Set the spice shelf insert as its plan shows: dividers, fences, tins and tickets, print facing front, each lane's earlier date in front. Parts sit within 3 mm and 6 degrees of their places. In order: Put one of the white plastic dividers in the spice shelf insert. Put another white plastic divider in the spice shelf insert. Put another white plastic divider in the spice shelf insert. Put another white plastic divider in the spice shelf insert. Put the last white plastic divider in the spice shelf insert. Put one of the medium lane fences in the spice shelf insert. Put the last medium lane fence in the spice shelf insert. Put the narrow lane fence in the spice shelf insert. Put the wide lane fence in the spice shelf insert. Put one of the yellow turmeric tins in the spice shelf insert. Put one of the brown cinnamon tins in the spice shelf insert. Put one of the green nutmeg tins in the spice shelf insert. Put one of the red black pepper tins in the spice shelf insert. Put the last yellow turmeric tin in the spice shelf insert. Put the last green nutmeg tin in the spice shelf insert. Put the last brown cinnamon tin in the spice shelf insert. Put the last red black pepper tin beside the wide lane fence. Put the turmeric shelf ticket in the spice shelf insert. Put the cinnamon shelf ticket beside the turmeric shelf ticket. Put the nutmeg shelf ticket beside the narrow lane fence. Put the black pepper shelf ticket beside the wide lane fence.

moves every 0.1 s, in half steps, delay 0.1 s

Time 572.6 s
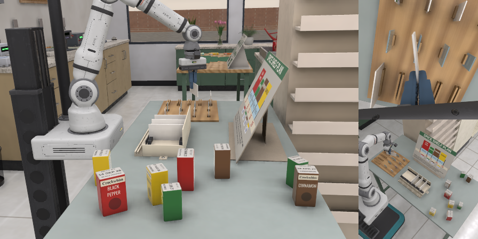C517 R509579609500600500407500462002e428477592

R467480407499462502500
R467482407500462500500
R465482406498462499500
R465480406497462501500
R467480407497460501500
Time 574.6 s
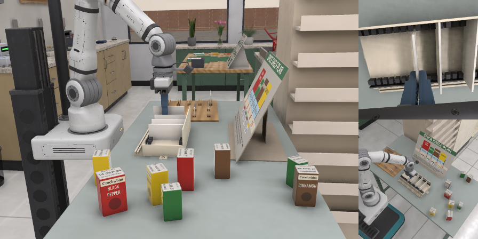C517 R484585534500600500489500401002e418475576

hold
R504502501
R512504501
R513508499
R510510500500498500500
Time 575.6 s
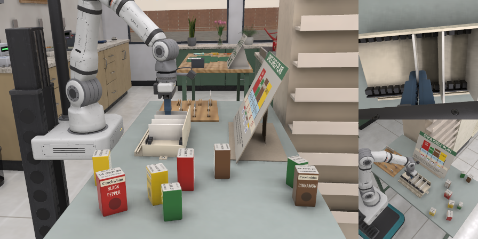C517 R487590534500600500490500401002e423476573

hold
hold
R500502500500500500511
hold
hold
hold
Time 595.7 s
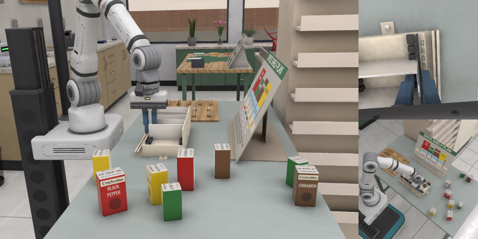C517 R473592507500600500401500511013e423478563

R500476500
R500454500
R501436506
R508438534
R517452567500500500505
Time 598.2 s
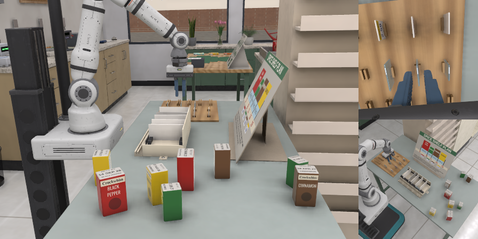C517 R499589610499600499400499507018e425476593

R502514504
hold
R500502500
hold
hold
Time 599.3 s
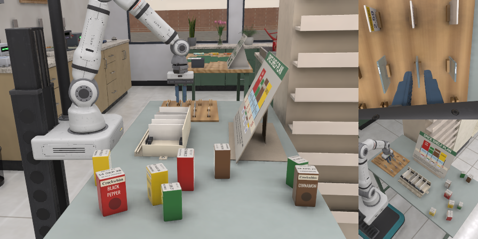C517 R499596611500600499400500507018e429477594

R500520500
R500512500
hold
R500502500
R500500500500500500482
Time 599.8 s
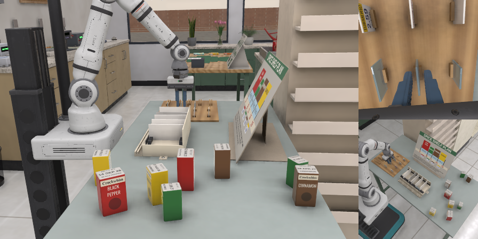C517 R499599611500600499400500507018e432478595

hold
hold
hold
hold
hold
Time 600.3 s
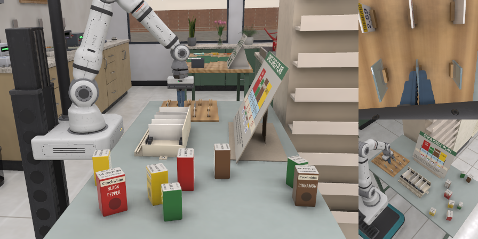C517 R499599611500600499400500507002e432478595

R500498500
R500488500
R498472499
R497448491
R496432478500498500500
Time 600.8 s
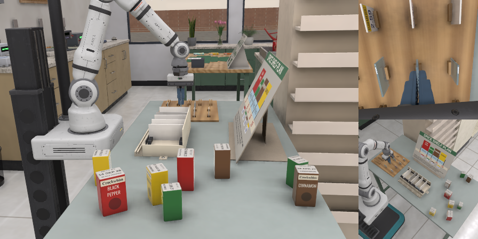C517 R498591609500600499400500507002e427477593

R489430449502494501500
R483438423500492500500
R476452404500490500500
R473466397499490502500
R476478394499490502500
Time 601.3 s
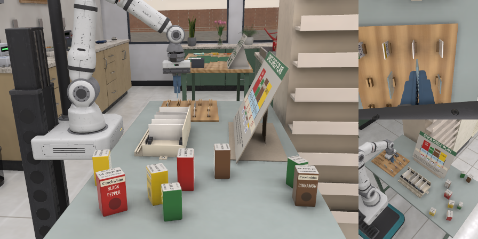C517 R493578589500600501400500500002e412474587

R477484392497488501500
R475486391497488501500
R474486390497488501500
R474488390499488502500
R475488391499490502500
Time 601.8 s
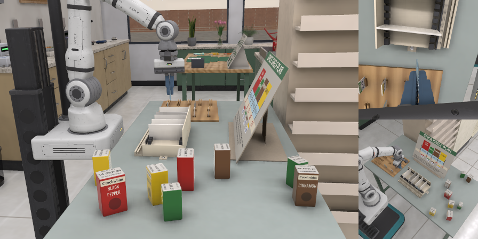C517 R486574560500600501401500489002e407473585

R475488391497490501500
R475486391497488501500
R474490390499488502500
R475494391499488502500
R478506400497490501500
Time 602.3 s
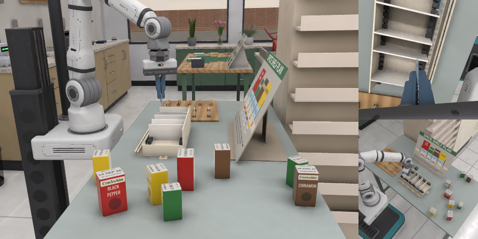C517 R479571529499600501403500478002e411474580

R482520417497492501500
R490528447
R495526475500498500500
R499516494
hold
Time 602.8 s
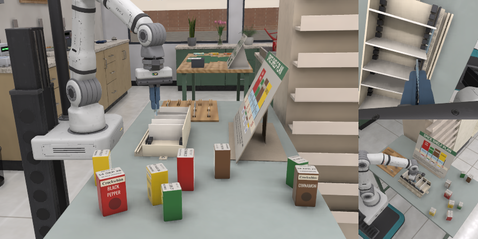C517 R477576519500600501403500475002e415475574

hold
R500500500
R500502500
R501508503500496500500
R502516504
R501520503498508499500
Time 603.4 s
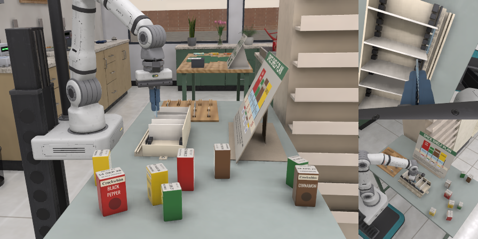C517 R477579520500600500403500474002e416475574

R497522501498520499500
R493522500500530500500
R492522497500536500500
R491520496500538500500
R491520499500534500500
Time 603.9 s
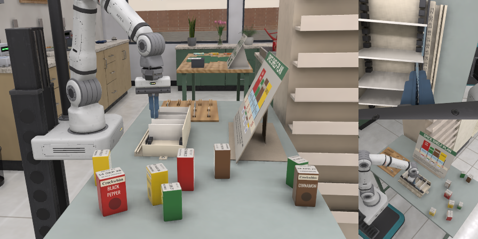C517 R475585519500600500400500504002e417475572

R496520499500522500500
R498520499
R498520499
R500520500500500500500
R500518500
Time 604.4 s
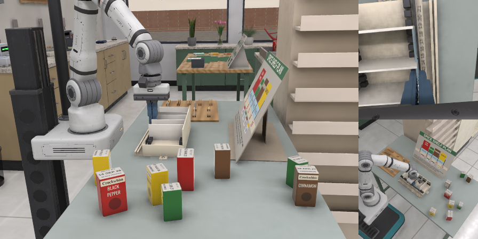C517 R475590519500600500401500511002e419476570

R500516500
hold
hold
R500504500500500500511
hold
hold
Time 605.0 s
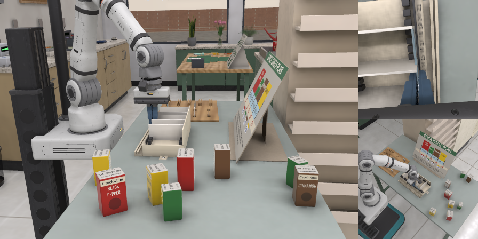C517 R474592519500600500401500511010e420476569

hold
R500496500
R500486500
R500472500
R501448503
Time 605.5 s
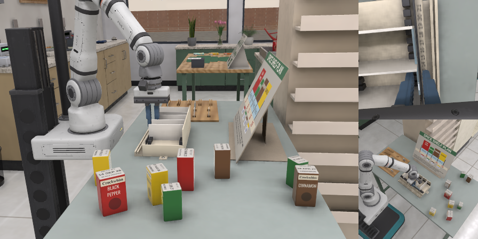C517 R474588519500600500401500511013e419476570

R502430511500500500505
R504438547
R507460582
R508484605502498501500
R509500610
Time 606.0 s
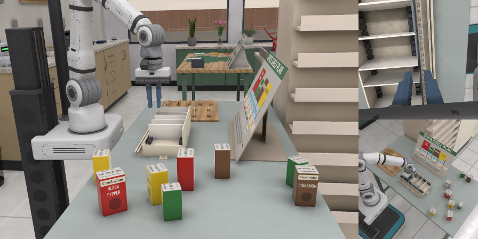C517 R476576534500600499401500510018e409473581

R511510612
R510512613501498498500
R510512613
R510512613
R511512612
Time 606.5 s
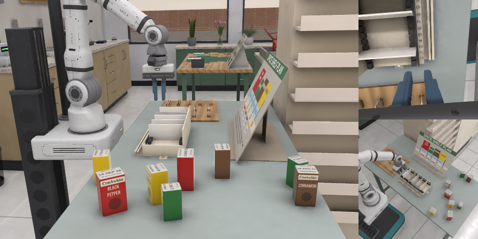C517 R479579567500600499400500509018e402473586

R511512612502498501500
R510514613
R510514613
R511516612
R510520609
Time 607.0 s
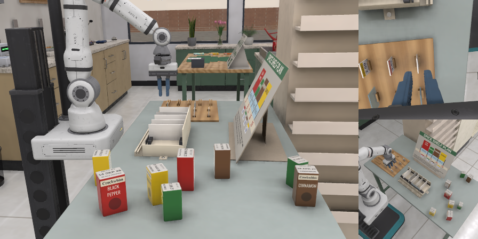C517 R482583597499600498400500508018e404473587

R509530596503498499500
R507538578
R504536547
R503530521
R500518507
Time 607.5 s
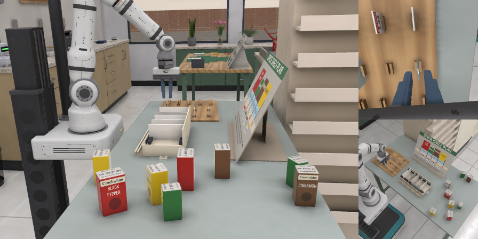C517 R483591611500600499400500507018e414474591

hold
hold
hold
R502506501
R502516501
R500528500
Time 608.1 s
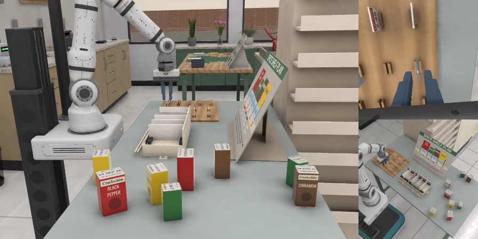C517 R484592612500600500400500507018e416474591

R500534500
R500528500
R500518500
R500508500
hold
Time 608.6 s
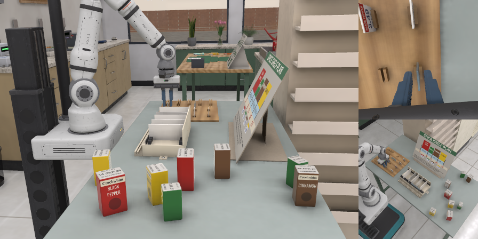C517 R484599612500600500400500507018e420475593

hold
R500500500500500500482
hold
hold
hold
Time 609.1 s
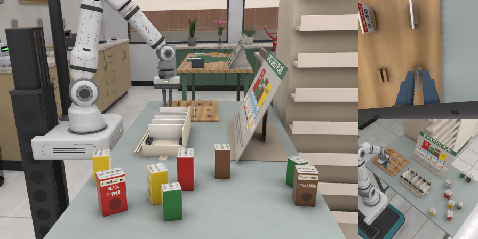C517 R484599612500600500400500507003e420475593

R499498502
R499488502
R499474497
R499454484500498500500
R498440467500496500500
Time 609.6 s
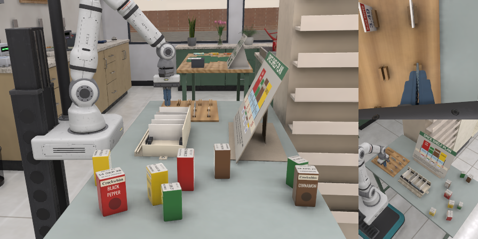C517 R484594611500600500400500506002e416474591

R496442439500492500500
R494452413499488502500
R494464399497486501500
R493472393498486499500
R492476391498484499500
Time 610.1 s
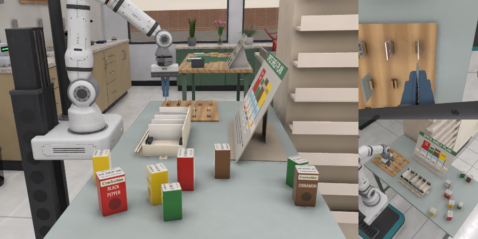C517 R482582588500600500400500496002e403473587

R494476392497484501500
R494476392497484501500
R494478392497486501500
R492478391497486501500
R492478391499484502500
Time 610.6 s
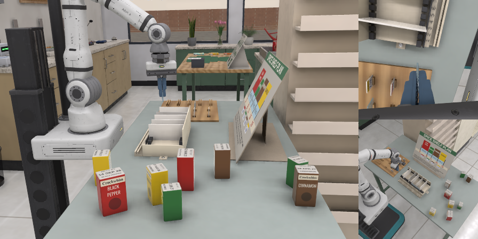C517 R480575559500600500402500482002e402473586

R494480392499484502500
R494484392497486501500
R494498402497486501500
R494512416497488501500
R497522447499492502500
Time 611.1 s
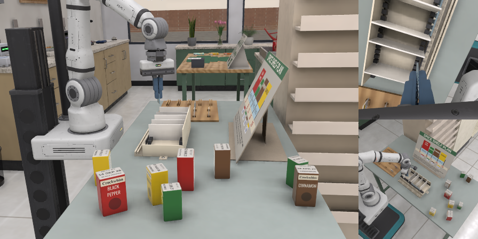C517 R478573533500600501405500469002e409474581

R500522476
R500516493
hold
hold
hold
